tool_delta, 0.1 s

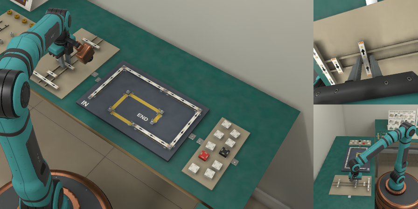R -309 1157 1139, 0 100 0, 58 0 81, 23. Camera 1179, 5 78 63, 100 -7 0

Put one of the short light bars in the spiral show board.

R501500500500500500477
